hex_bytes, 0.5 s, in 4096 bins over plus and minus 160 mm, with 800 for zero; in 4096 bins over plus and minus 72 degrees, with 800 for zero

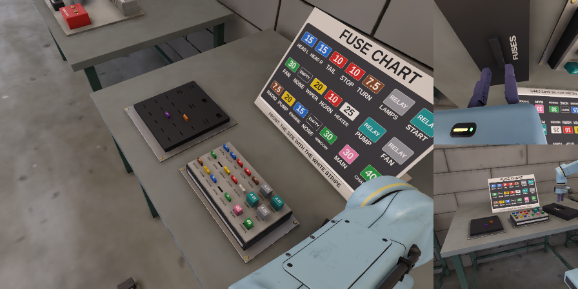R 204 486 131, 0 100 0, -76 0 65, 26. Base. Camera 585, 1 78 63, 100 -2 0

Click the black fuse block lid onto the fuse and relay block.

8107B68287FE7FF817A41800800800
